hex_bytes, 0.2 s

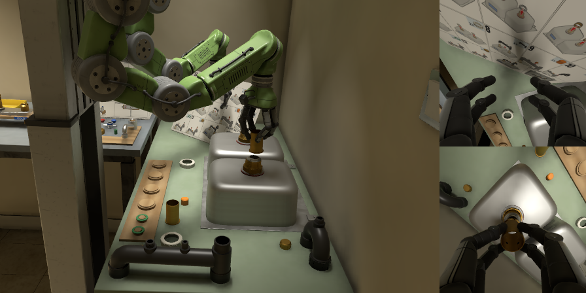R 130 397 1051, 0 100 0, -77 0 64, 15, tips 19 -16 146, 18 15 146, -18 14 145, -18 -15 146. L 3 452 1549, 0 100 0, 95 0 -31, 58, tips 18 37 146, 18 -37 146, -18 -37 146, -18 37 146. Base. Camera 637, 2 38 92, 100 -5 0

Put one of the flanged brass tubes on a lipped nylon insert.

8397F28627D084B801FF1800800800800800800800800800800800800800800800800800800897800800800800800800800800800800800800800800800
